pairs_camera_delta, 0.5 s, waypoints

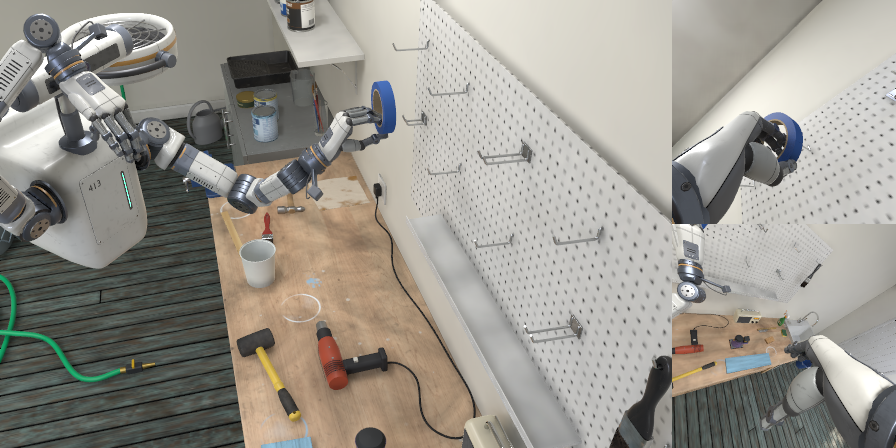R -406 -150 1252, 3 80 60, 85 30 -43, 96, tips 15 -12 123, 21 106 124, 4 106 125, -13 107 122, -28 104 102. L 100 -207 1459, 97 -14 19, 0 80 60, 12, tips 16 -30 124, 21 -61 125, 5 -53 125, -13 -53 121, -27 -58 109. Camera 1481, -3 -80 -60

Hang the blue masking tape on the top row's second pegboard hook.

R: position x=+0 y=+0 z=+0 | L: position x=+50 y=-19 z=-6 rotation rx=+0.3 ry=+0.9 rz=-0.7 grip=-12 thumb thumb_x=-6 thumb_y=-38 thumb_z=-19 index index_x=-1 index_y=+20 index_z=-9 middle middle_x=+0 middle_y=+9 middle_z=-4 ring ring_x=+1 ring_y=+5 ring_z=-3 little little_x=-2 little_y=+4 little_z=-1
